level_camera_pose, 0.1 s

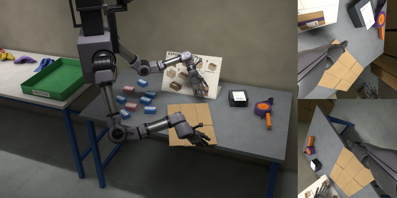R 209 1092 1395, 29 10 95, 31 93 -20, 29, tips 55 104 74, 30 143 97, 5 153 102, -20 145 98, -44 120 88. L 268 1081 1833, 3 11 -99, -36 -93 -11, 29, tips 55 -104 74, 30 -141 100, 5 -154 102, -20 -143 100, -44 -122 85. Base. Camera 2043, -4 54 84, 100 7 0
R552773599529510595531593480029t500500500i500500500m500500500r500500500l500500500 L567770708503511401464407489029t500500500i500500500m500500500r500500500l500500500 B500500500

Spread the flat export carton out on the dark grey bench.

R552773599529511595531593480029l500499500 Li500497496m500501501r500497496 B468493545
